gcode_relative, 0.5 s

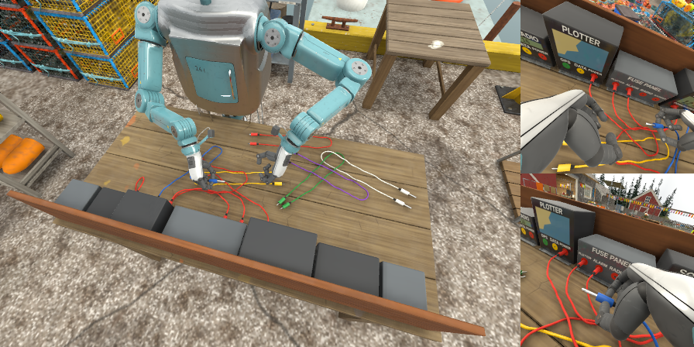R 512 120 909, -5 45 -89, 99 11 0, 1, tips 18 34 106, 19 57 108, 7 45 63. L 453 280 981, -1 -83 -56, -74 -37 56, 14, tips 17 -26 106, 17 -68 108, 7 -43 74. Base. Camera 864 423 1672, -49 -16 -86, -27 96 -3

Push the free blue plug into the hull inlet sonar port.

T1 G91 G1 X0.0 Y0.0 Z0.0 A0.0 B0.0 C0.0 S0.0
T2 G91 G1 X0.0 Y0.0 Z0.0 A0.0 B0.0 C0.0 S14.5
M100 (base) 0.0 -77.5 0.0
